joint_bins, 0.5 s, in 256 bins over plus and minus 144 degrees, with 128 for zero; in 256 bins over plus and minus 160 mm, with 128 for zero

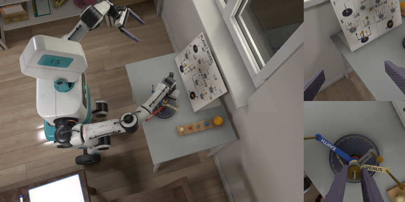R joints 94 0 -100 45 100 -86 165, 587 -26 126, 0 0 -100, 86 -52 0, 27. L joints 143 -2 126 118 -87 -69 55, 481 402 266, 69 -27 -68, -33 -94 4, 128. Torso joints 284. Base. Camera 387 -583 1646, 7 35 -93, 99 -14 3

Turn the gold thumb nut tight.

128 128 128 128 128 128 128 80 128 128 128 128 128 128 128 255 128 128 128 128
